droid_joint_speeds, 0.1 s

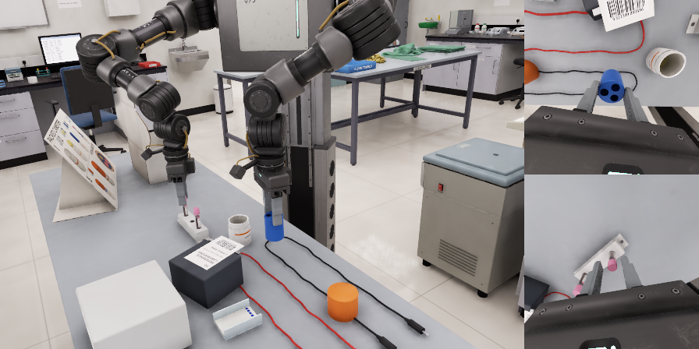R joints 75 24 -113 106 -65 -20 51, 418 -178 87, 0 0 -100, -88 -48 0, 34. L joints 86 14 -121 93 -59 -6 -57, 491 132 120, 0 0 -100, -72 -70 0, 44. Torso joints 887. Base. Camera 1265 486 580, -83 -40 -38, -41 91 -6

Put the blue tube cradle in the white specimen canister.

[0.00, 0.00, 0.00, -0.01, 0.00, 0.01, -0.01, 0.69, 0.14, -0.36, 0.25, 0.30, -0.30, 0.03, 0.65, 0.64, 0.000, 0.000, 0.000, 0.00]
